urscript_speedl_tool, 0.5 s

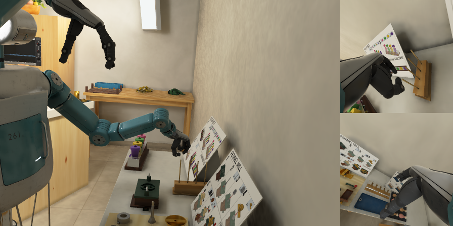R -186 51 732, 0 100 0, 97 0 -25, 96, tips 15 -12 123, 21 106 124, 4 106 125. L 84 488 1350, 7 99 8, -71 11 -70, 7, tips 18 -31 106, 18 -62 107, 6 -44 74. Base. Camera 662, 1 21 98, 100 -7 0

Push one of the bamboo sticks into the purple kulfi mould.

speedl(in_tool([0.000, 0.000, 0.000, 0.00, 0.00, 0.00]), a=5) # right
rq_move(0) # right
set_thumb([0.000, 0.000, 0.000]) # right
set_index([0.000, 0.000, 0.000]) # right
set_middle([0.000, 0.000, 0.000]) # right
speedl(in_tool([0.000, 0.005, 0.057, 0.00, 0.02, -0.02]), a=5) # left
rq_move(236) # left
set_thumb([0.000, 0.000, 0.000]) # left
set_index([0.000, 0.000, 0.000]) # left
set_middle([0.000, 0.000, 0.000]) # left
set_base([0.000, 0.000, 0.000])
